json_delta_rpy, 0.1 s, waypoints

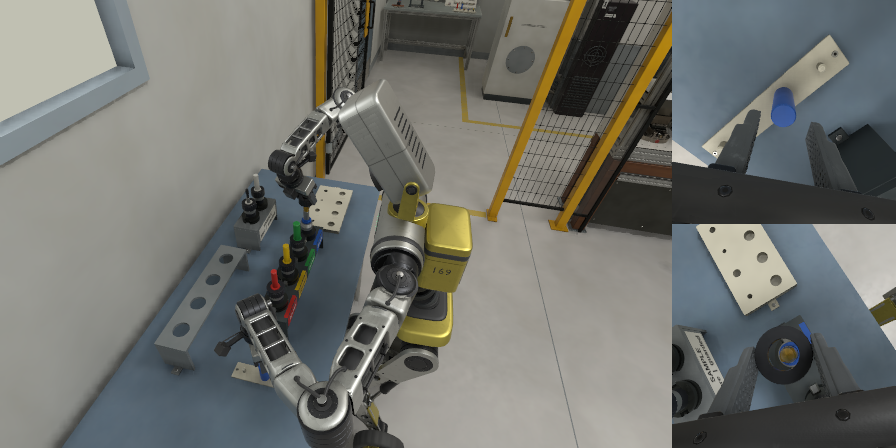R 353 -155 265, -17 -47 -87, -94 33 0, 49. L 342 314 96, 0 0 -100, 57 -82 0, 44. Base. Camera 84 749 980, 14 -74 -66, -98 -21 3

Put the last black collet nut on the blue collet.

{"right": {"position": {"x": -0.1, "y": 0.0, "z": -28.7}, "rotation": {"roll": -0.1, "pitch": 0.0, "yaw": 0.0}, "grip": 0.34}, "left": {"position": {"x": 1.0, "y": -0.8, "z": 0.3}}, "base": {"forward": 0.2, "left": -0.1, "turn_left": 0.0}}
